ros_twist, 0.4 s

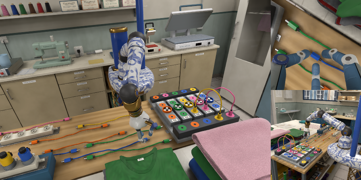R 633 -61 57, -1 24 -97, 0 -97 -24, 30, tips 0 -23 147, 20 12 146, -19 11 146. Base. Camera 1165 -222 612, -85 21 -48, 27 96 -7

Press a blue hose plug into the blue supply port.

twist: {linear: {x: 0.000, y: 0.000, z: -0.013}, angular: {x: 0.00, y: 0.00, z: 0.00}}
gripper: {position: 0.030}
thumb: {thumb_x: 0.000, thumb_y: 0.000, thumb_z: 0.000}
index: {index_x: 0.000, index_y: 0.000, index_z: 0.000}
middle: {middle_x: 0.000, middle_y: 0.000, middle_z: 0.000}
cmd_vel: {linear: {x: 0.000, y: 0.000}, angular: {z: 0.000}}
